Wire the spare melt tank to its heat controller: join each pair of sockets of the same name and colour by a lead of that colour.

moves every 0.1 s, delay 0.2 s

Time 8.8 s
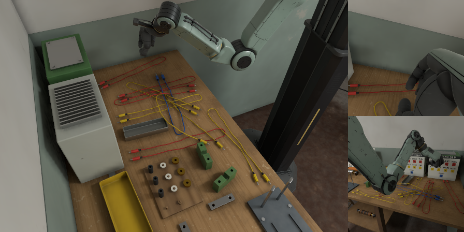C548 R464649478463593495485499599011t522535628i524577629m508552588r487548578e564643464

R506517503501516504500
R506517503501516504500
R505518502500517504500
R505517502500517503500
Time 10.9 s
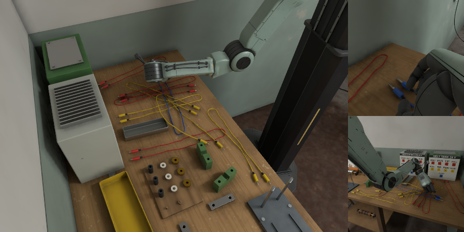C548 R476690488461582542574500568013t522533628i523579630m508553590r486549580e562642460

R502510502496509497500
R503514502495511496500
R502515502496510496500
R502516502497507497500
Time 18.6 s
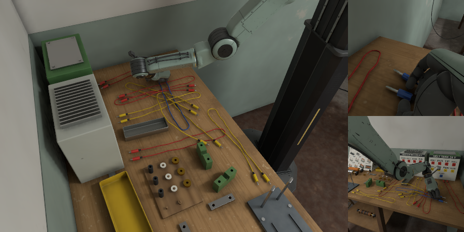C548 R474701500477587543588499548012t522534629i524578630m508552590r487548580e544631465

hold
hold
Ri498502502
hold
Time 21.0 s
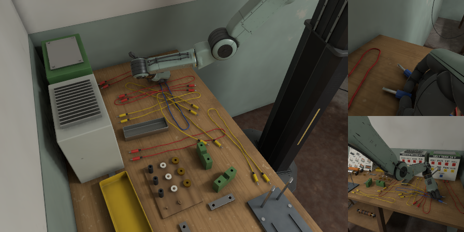C548 R474702500477587542588500548000t522541629i525568631m508552581r486549573e545632465

Rt501507497i502493496m500501498r500501497
Rt501505498i501494497m500501498
Ri501495497m500501499r500501499
hold
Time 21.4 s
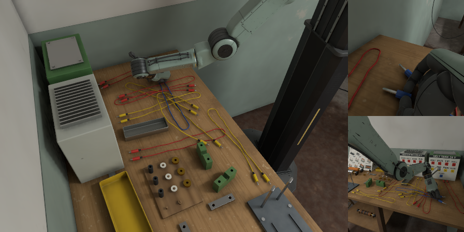C548 R474702500477587543588500548000t522541629i525568631m508553577r486551569e545632465

hold
hold
R500500500m500500501
hold
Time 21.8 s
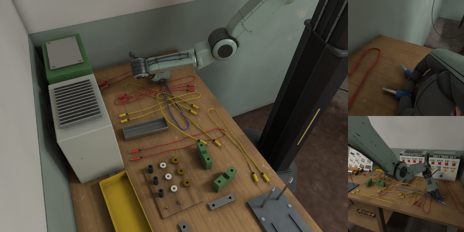C548 R474702500477587543588500548001t522541629i525568631m508553576r486551568e545632465

hold
R500493498501498500500t501507497i501493496
R500485494501496501500i501492496m500500499
R499479487502492502500
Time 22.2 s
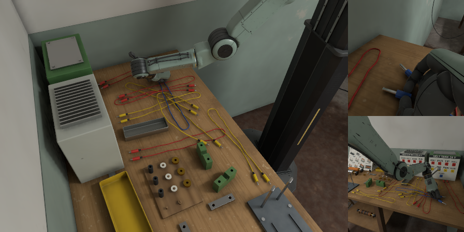C548 R474702500477587543588500548001t522541629i525568631m508553577r486551568e545632465

R499475480503487502500t501509496i502491495
R500477474503484502500t501510495i502489494r500500499
R499482470502483501500t501512494i502488493
R498489466501482500500t502513494i503487492m500501500
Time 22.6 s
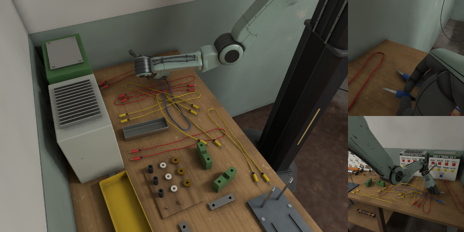C548 R474694494469586541581500559001t522541629i524568631m508553576r486551568e553637462

R497495462500482499500t502515493i503485491
R497499461499483498500
R497501461499483498500t502514493i499486491
R497501461499483498500t502510496i497490494m500500499
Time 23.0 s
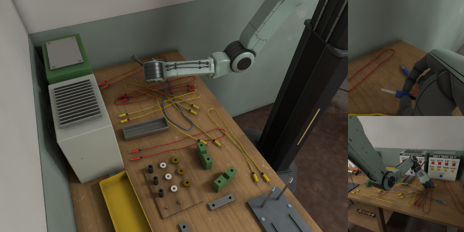C548 R473688479459585532562500578001t522541629i528568632m508554576r486551567e562642458

R497501461499483498500t502508496i498491495
R497501460498482498500i501491495
R497501460498482499500
R497500461499483500500t502508496i502492496
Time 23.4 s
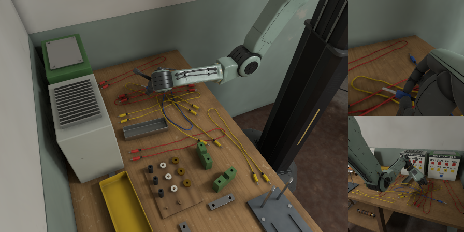C548 R471688461455587520539499592001t522541629i525568632m508554575r486551567e567643453

R497501461500483500500i502492495
R497501461500482499500
R497501461499482499500
R495501460499483500500i501492496
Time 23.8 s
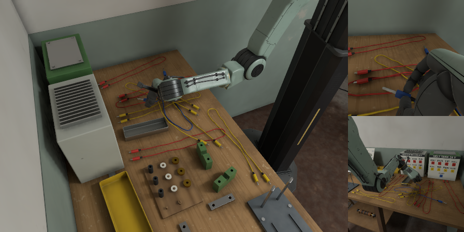C548 R470689443453588507513499599001t522541629i525568632m508554575r486551567e571644450

R491502459499483500500t502509496i501491495m500500501
R483504460499484500500t502511495i502490494
R476508462500486500500t502512494i502488493
R472509468500489500500t502514493i502487492
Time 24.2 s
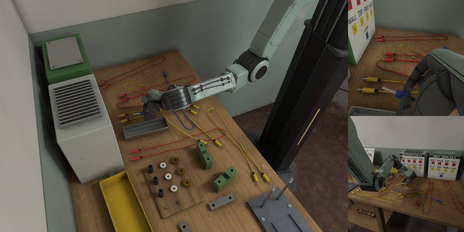C548 R467690424454589494486500599002t522541629i525568632m508554575r486551567e572644446

R473509475499492500500t502515492i502485491
R479506484499495500500t502516492
R487503491499497500500t503516492
R494501496i499485490
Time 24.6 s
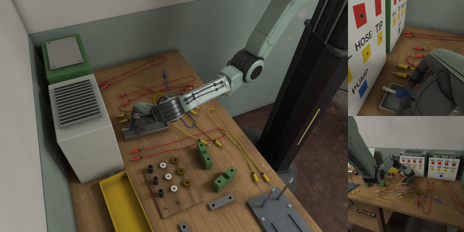C548 R456694409456589486469500595001t522541629i525568632m508554576r486551567e564638439

Rt502514493i498486491
Rt502509496i497490494m500500499
Rt502507497i497492495
hold
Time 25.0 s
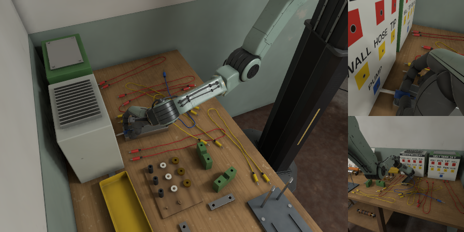C548 R453694406457589485467500594001t522541629i529568632m508554576r486551567e561635437

Rt502508496
Ri501493496
hold
R499499501500499500500
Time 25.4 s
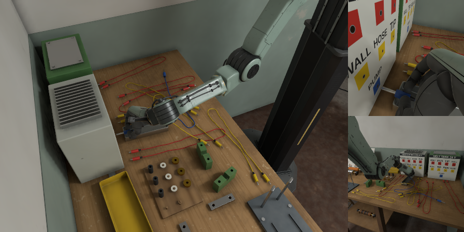C548 R452694406457589484467500594001t523541629i525568632m508554575r486551567e561635437

R498498501501497500500
R497498501501496499500
R497498501500496499500
R496498500500497499500
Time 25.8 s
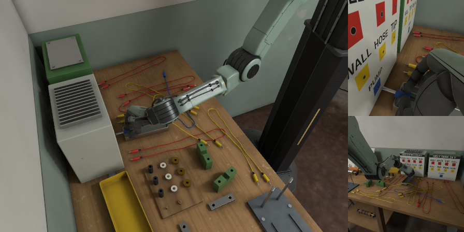C548 R452694406457589484465500594001t523541629i524568632m508554575r486551567e561636437

R495499499
R494499497500499500500
R494500497
R494500497
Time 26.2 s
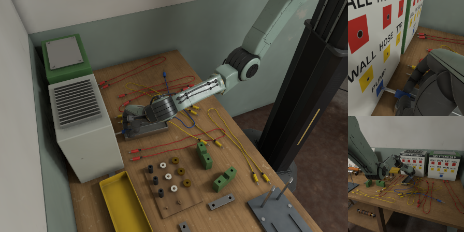C548 R450693406459590482461500592001t523541629i524568632m508554575r486551567e560635438

R494499497
R496499498
Rt501507497
Rt501508496i502492495m500500501
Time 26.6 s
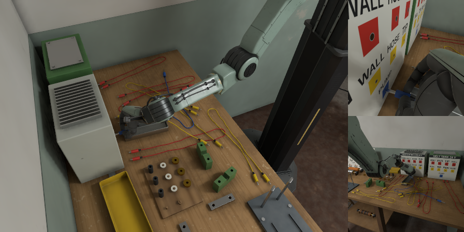C548 R448694405459590482460500592001t523541629i524568632m508554575r486551567e558633436

Rt501509495i502491494
Rt501511495i502489494
Rt501512494i502488493
Rt502514493i503486492
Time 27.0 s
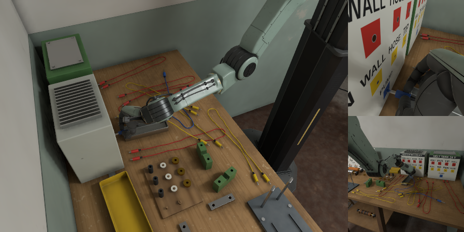C548 R447693405459589482460500592001t523541629i525568632m508554576r486551567e557633436

R499501500t503521488i504480487r500500501
Rt503525485i503476483
Rt504526484i501475482
R500502499
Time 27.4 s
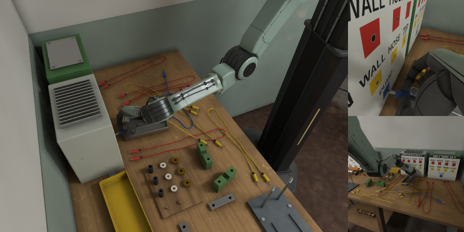C548 R447693405459589482461500592001t523541629i529568632m508554576r486551567e557633436

R499502499t505522488i504478486m500500499r500501499
R497501499t504518490i503482489m500501497r500501497
R495500498t504515492i503485491m500500498r500501498
R493500497t504517490i503483489
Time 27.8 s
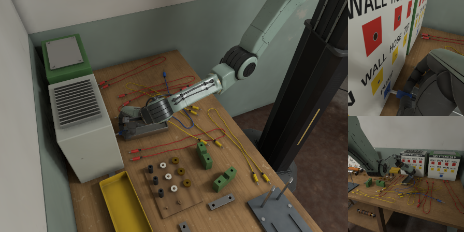C548 R447694405459589482460500592001t522541629i525568632m508554576r486552568e557633436

R493500496t504520489i503480487m500499501r500500501
R493500497t504522487i504478485
R493499496t505524485i504476483m500500501
R493499496t506526485i505475482m500500501r500499501
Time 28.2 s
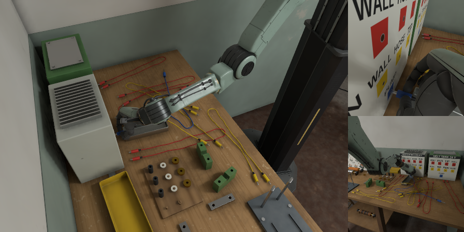C548 R445694404459590482461500592001t522542629i526568632m508554574r486553566e555631435

R491499495
R490499494
R489498494t506525484
R491499495
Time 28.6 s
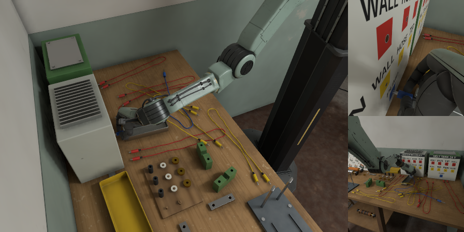C548 R444694404459590482460500592000t521542629i524568632m508554575r486552567e553629434

R494498497
hold
hold
R497499499
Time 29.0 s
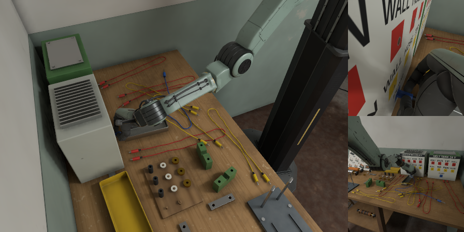C548 R442694403459590482461500592000t521542629i524568632m508554575r486552567e551627433

R499500500
R501500501
hold
R501500501t506524485i506476483
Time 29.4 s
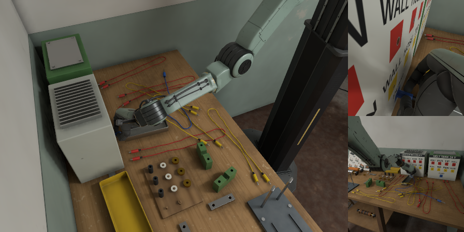C548 R442694403459589482460500592000t521542629i524568632m508554575r486552567e551628433

Rt505520489i505480487m500501499r500501499
Rt504516492i503483490m500501498r500501498
R501500501t504512493i503487492
Rt503510495i502490494m500499500r500500499
R501499501t499504499i498496498m500500501r500500501
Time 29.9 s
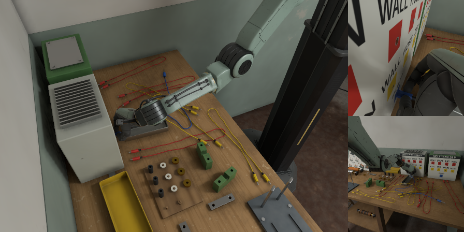C548 R442694403459590482460500592001t523542630i526568632m508555574r486552566e552628433

R503496502t498500500i498500500m500500501
R507490504t499500500i499501500
R512484507
R520485515t500500499
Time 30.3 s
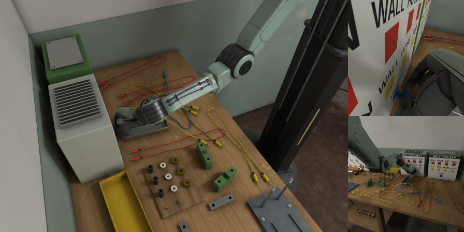C548 R443693404459589482460500592002t522540630i524568632m508555575r486552567e553629434

R526492523t500497499i499504499m500499506r500498505
R528497531500504501500t500494499i499507499m500497509r500496508
R528500537500508502500t500492500i499510499m500500508r500499507
R524502538500512502500m500500507r500499507
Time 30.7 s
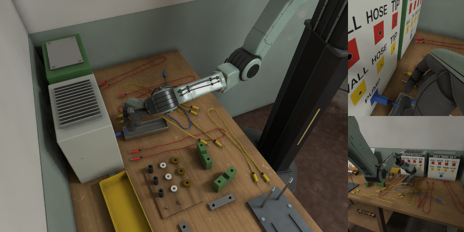C548 R454688413458589483462500593005t522538629i524572631m508553580r486550571e566640443

R518502534500516503500t500498500m500500506r500499505
R513501530501518503500r500499504
R511502529501518503500m500500503
R511502528500518503500r500500501
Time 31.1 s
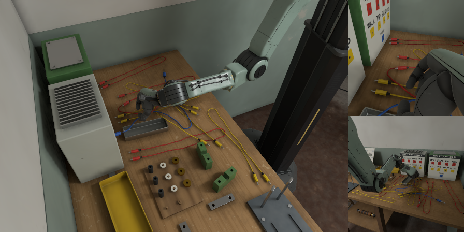C548 R462688427452587491480500598014t522533629i523579631m508553588r486549578e572644448

R511502529500518503500
R511501529501517503500
R511501528501517503500
R511502529501517503500
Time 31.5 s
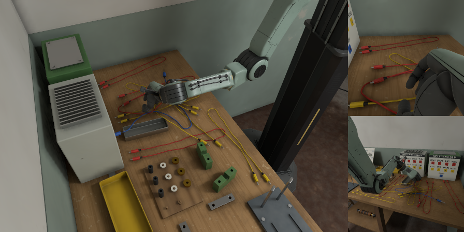C548 R467688441447585504507499600014t522533629i523580631m508553589r486549579e573645450

R511502531501518503500
R513501533501518503500
R514501536501517503500
R515502538502517503500
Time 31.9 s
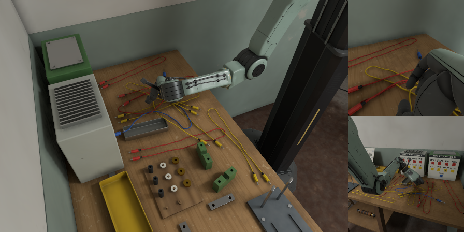C548 R472689455446582519533499594014t522533629i523580631m508553589r486549579e573645452

R515501539502517503500
R515501540502517503500
R515502541503518502500
R513502537503516502500
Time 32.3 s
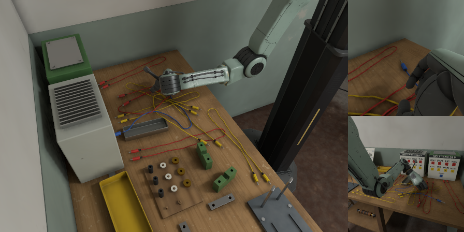C548 R479689473449579535556500583014t522534629i523580631m508553589r486549579e573646456

R511501532502513502500
R510501524501511501500
R507501516501507501500
R503500508501504501500
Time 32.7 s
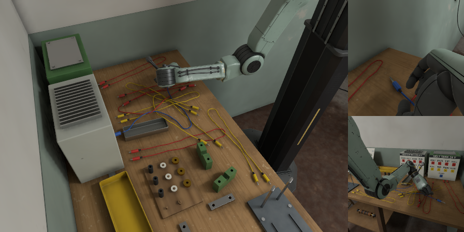C548 R485690489456576548573500568014t522534629i523580631m508553590r486549579e572647460

hold
hold
R499502504498501498500
R498505510496503497500
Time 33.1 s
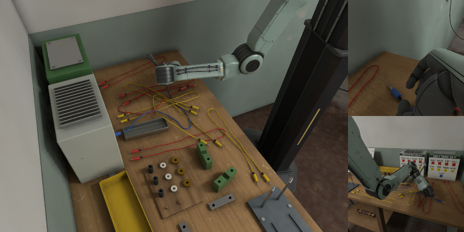C548 R486690492458575551577500564014t522534629i523580631m508553590r486549579e572647462

R497509516494506496500
R496512520493507494500
R496513520493507494500
R496513517493506495500
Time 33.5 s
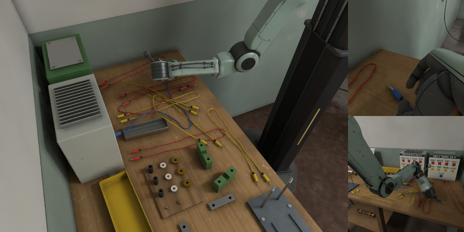C548 R485693497465581548581500559014t522534629i523580631m508553590r486549579e568645463

R498513510
R500512503
R500510499
R500508499500500500500
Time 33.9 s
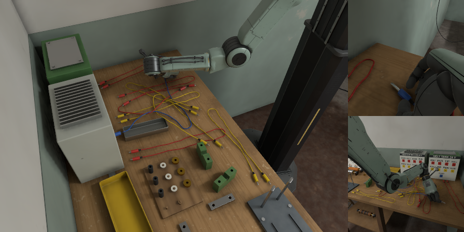C548 R485700503473586544585499553014t522534629i523580631m508553590r486549579e560642466

R500507500
R500506500
hold
R500503500
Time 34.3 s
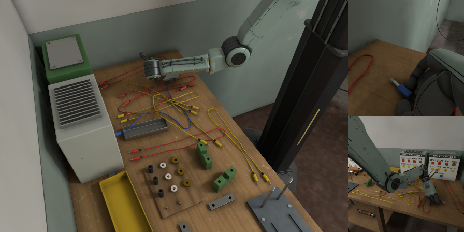C548 R485703503474586544585499553014t522534629i523580631m508553590r486549580e560641466

hold
hold
Rt500503500i501496500
Rt500504500i501495500
Ri501495500
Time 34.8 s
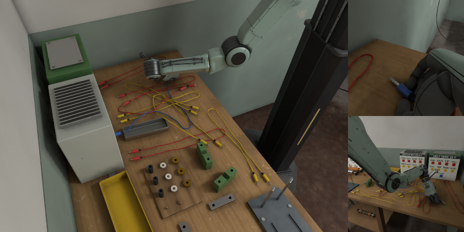C548 R485703503474586543585499553013t522534629i523580631m508553590r486549580e559641466

Ri500495500
Rt499502500i500495500
Ri500495500
Rt499499500i500498499
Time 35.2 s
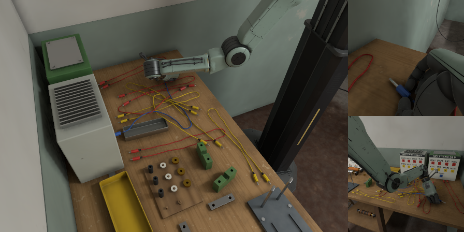C548 R485703503474586543585499553006t523538629i524572631m508553590r486549580e559641466

Rt500503498i501495497m500500498r500500498
Rt501508497i502492496m500499496r500500496
Rt501509497i502491496
Rm500500496r500500496
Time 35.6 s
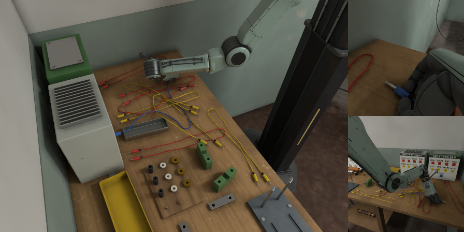C548 R485703503474586543585499553004t522538628i524569630m508553588r486549579e559641466

Rt501508497i501492496m500500496r500500497
Rm500500496r500500497
Rm500500496r500501497
Rm500500496r500501497
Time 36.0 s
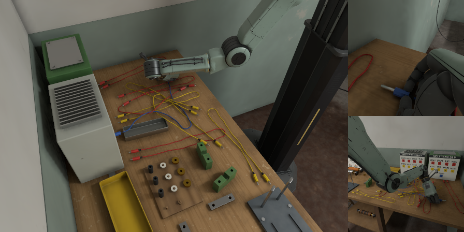C548 R485703503474586543585499553001t522540627i525568630m508552583r486549575e559641466

hold
Ri501491496m500500497r500501497
hold
Rm500501498r500501497
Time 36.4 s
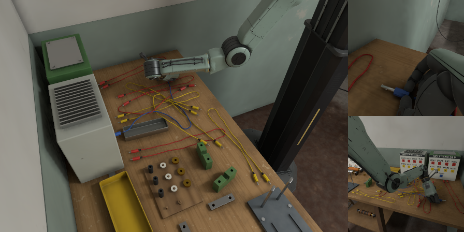C548 R485703503474586543585499553001t522541627i525568630m508552579r486550572e560641466

hold
R500500500500500500500t501508497m500501499r500500497
hold
hold
hold
